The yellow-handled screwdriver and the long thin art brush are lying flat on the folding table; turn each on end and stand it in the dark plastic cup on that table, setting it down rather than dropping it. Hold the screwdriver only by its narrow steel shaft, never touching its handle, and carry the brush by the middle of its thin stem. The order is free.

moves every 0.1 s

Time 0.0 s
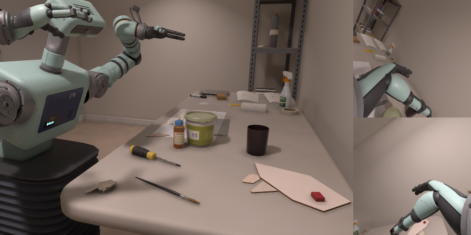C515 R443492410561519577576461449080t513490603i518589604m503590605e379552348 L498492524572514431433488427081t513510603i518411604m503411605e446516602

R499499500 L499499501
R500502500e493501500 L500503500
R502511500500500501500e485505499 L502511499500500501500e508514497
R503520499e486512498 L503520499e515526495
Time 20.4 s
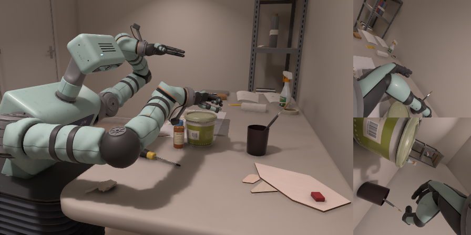C515 R537552479590538480531475592011t514523591i514556591m505537562e467557399 L498508525571514431432488427081t513510603i518411604m503411605e458538598

R459510483511501522500
R460513483510501523500
R461517483509501524500e490496476
R461519483507501525500
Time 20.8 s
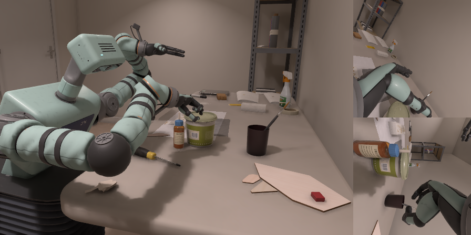C515 R519560472572568488540473588011t514523591i514556591m505537562e463556388 L498508525571514431432488427081t513510603i518411604m503411605e458538598

R463521483506502526500
R465522484506502526500
R468521486505502526500
R471521487503503526500
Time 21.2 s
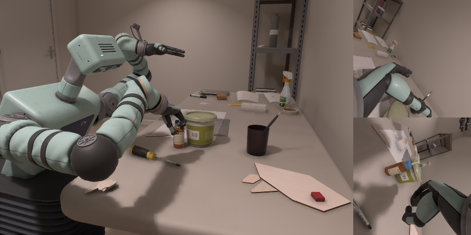C515 R503570465541591493551483585011t514523591i514556591m505537562e458555380 L498508525571514431432488427081t513510603i518411604m503411605e458538598

R476519489502503524500
R482515492501503521500
R489510494501502515500
R493505497501501509500
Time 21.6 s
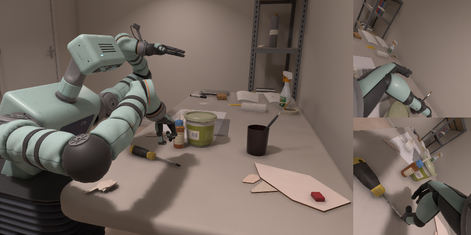C515 R494578462513599494557498582011t514523591i514556591m505537562e456554376 L498508525571514431432488427081t513510603i518411604m503411605e458538598

R496502499500501505500
hold
R499498499500500500500
hold
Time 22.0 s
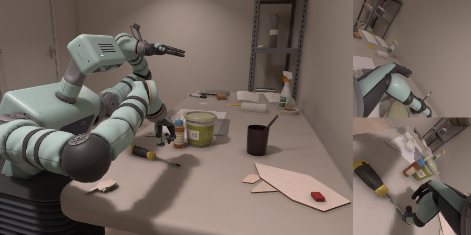C515 R493579461508599494557500582011t514523591i514556591m505537562e456554376 L498508525572514431432488427081t513510603i518411604m503411605e458538598

R499499500
R499503500
R500507499
R500513499
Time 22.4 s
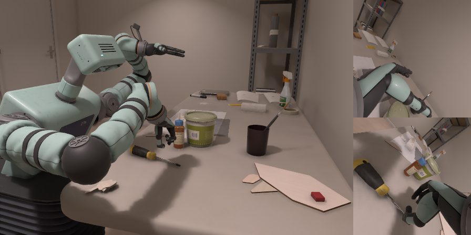C515 R493581461508599494557500582011t514523591i514556591m505537562e456555376 L498508525572514431432488427081t513510603i518411604m503411605e458538598

R500519499500499499500
R501522499
R501521499
R500518499
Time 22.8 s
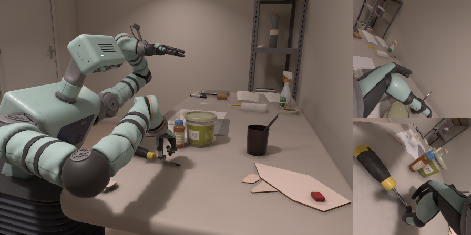C515 R494589461509599494557500582011t514523591i514556591m505537562e455562376 L498508525571514431432488427081t513510603i518411604m503411605e458538598

R499514499
R499509499
R499505499
hold
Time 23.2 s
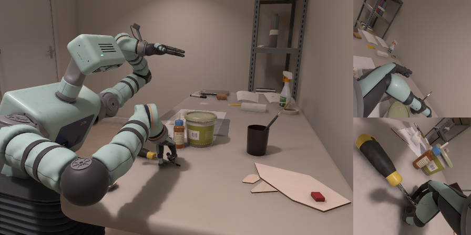C515 R494595461509599494557500582010t514523591i514556591m505537562e455565375 L498508525572514431432488427081t513510603i518411604m503411605e458538598

Rt501500500
Ri500500501
hold
Rt501503500i500498501
R499497499t500505500i500496501
R499494499
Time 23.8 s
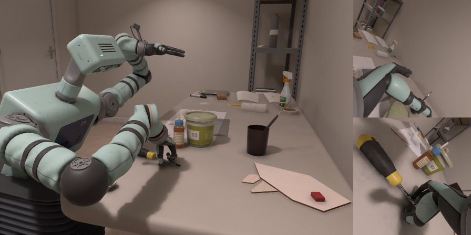C515 R494595461509599494557500583008t515525590i515554591m505537562e455565375 L498508525572514431432488427081t513510603i518411604m503411605e458538598

R499494500t500503500i501495500
R499496500i500495500
Ri500495500
Rt500501500i500495500
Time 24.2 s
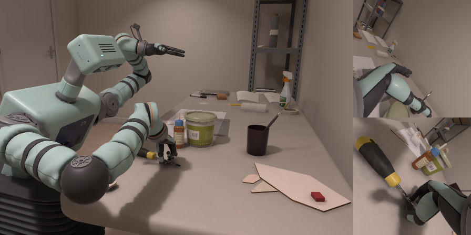C515 R494594461509599494557500582002t515528590i515549592m505537562e455564375 L498508525572514431432488427081t513510603i518411604m503411605e458538598

Rt500502500i501495500
Rt500503500i501495499
Rt500504500
Rt500500499i500499499
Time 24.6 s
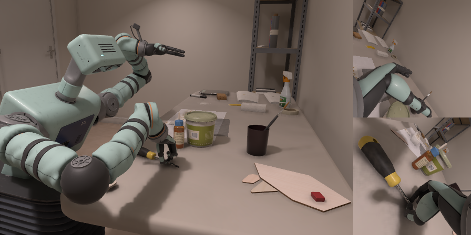C515 R494594461509599494557500582000t514530591i516545592m505537562e455564375 L498508525572514431432488427081t513510603i518411604m503411605e458538598

Rt500502498i500497498m500500499
Rt501503498m500500497
Rt501504498i501496498
Rm500500497
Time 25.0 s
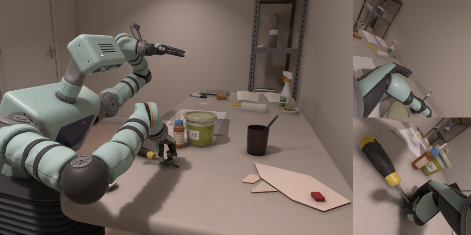C515 R494594461509599494557500582000t515530590i516544591m505537560e455564375 L498508525572514431432488427081t513510603i518411604m503411605e458538598

R500497499499499499500m500500497
R501494499498499497500
R503490499497499495500m500500497
R504486499495498493500
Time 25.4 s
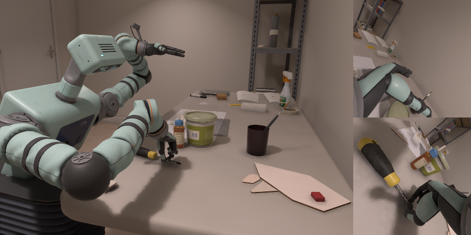C515 R496591460514598490555500583000t515529590i516544591m505537556e455563376 L498508525572514431432488427081t513510603i518411604m503411605e458538598

R506482500494497489500
R507479500493496487500i500497499m500501498
R508476501492495486500
R508476502491495485500
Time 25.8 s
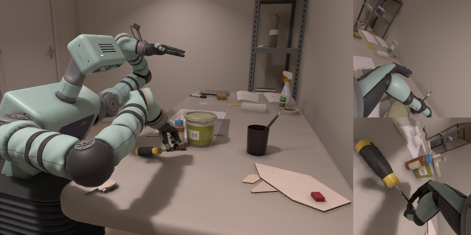C515 R500582460535592481549500587000t515529590i516544592m505538554e457557378 L498508525572514431432488427081t513510603i518411604m503411605e458538598

R506477503492495485500
R505478504492494485500
R503479505493493485500
R501480505494493485500
